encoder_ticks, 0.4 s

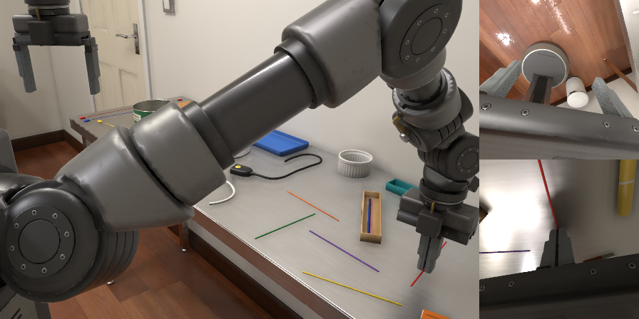R joints -30 131 -29 86 -25 39 -32, 378 -709 34, 0 0 -100, -59 -81 0, 2. L joints 152 -13 -124 77 -49 69 -172, 453 -59 308, 0 0 -100, 0 -100 0, 110. Torso joints 574. Camera -246 -455 484, 91 10 -40, 11 -99 0
1702,3539,1720,3024,1769,2487,1679,2,3777,1896,635,2930,1490,2830,94,110,574

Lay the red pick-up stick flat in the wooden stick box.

1588,3621,1822,2922,1797,2585,1635,0,3777,1895,635,2929,1490,2830,94,110,574
